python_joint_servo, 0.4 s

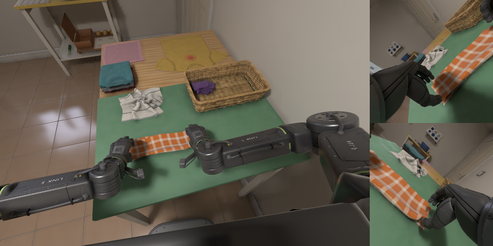R joints 58 40 -104 124 -6 -78 97, 434 -77 849, 29 3 -96, 95 12 29, 40, tips 12 13 104, 17 66 106, 3 66 106, -11 66 102, -23 67 92. L joints 43 55 -91 131 -12 -75 91, 413 149 850, 29 -1 -96, -96 5 -29, 40, tips 12 -13 104, 18 -65 105, 3 -66 105, -10 -66 102, -23 -67 92. Torso joints 752. Base. Head -8 55. Camera 122 -10 1412, 57 -8 -82, -14 -99 0
right.servo_j([1.005, 0.705, -1.813, 2.168, -0.109, -1.367, 1.687])
right.gripper.move(0.040)
right.move_thumb(0.012, 0.013, 0.104)
right.move_index(0.017, 0.066, 0.106)
right.move_middle(0.003, 0.066, 0.106)
right.move_ring(-0.011, 0.066, 0.102)
right.move_little(-0.023, 0.067, 0.092)
left.servo_j([0.748, 0.954, -1.584, 2.285, -0.208, -1.301, 1.595])
left.gripper.move(0.040)
left.move_thumb(0.012, -0.013, 0.104)
left.move_index(0.018, -0.065, 0.105)
left.move_middle(0.003, -0.066, 0.105)
left.move_ring(-0.010, -0.066, 0.102)
left.move_little(-0.023, -0.067, 0.092)
torso.move(0.752)
base.move(0.000, 0.000, 0.000)
head.move(-0.139, 0.958)

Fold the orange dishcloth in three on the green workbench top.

right.servo_j([1.150, 0.632, -1.702, 1.963, 0.441, -1.210, 1.436])
right.move_thumb(0.013, 0.013, 0.104)
right.move_little(-0.023, 0.068, 0.092)
left.servo_j([0.932, 0.846, -1.483, 2.100, 0.353, -1.298, 1.425])
